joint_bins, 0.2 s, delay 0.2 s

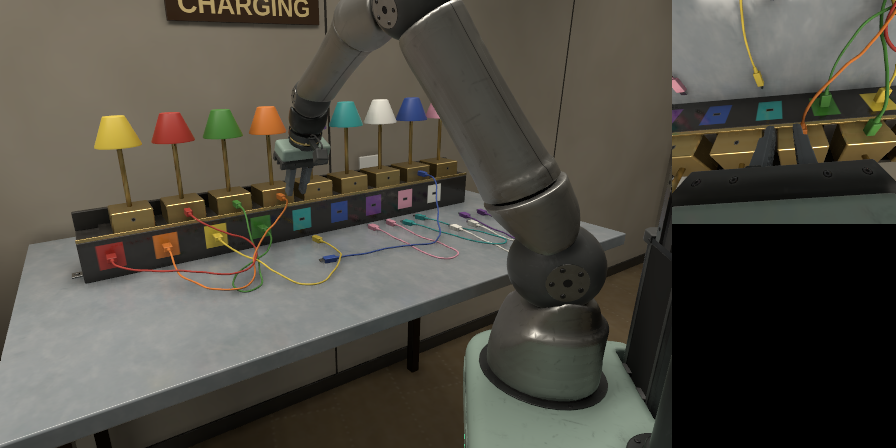R joints -5 27 -50 100 28 39 -11, 516 -342 135, 30 -30 -91, 71 70 0, 23. Torso joints 384. Base. Camera 177 584 377, 24 -92 -32, -97 -25 -3

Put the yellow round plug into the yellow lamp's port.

142 130 141 141 139 112 112 53 128 128 128 128
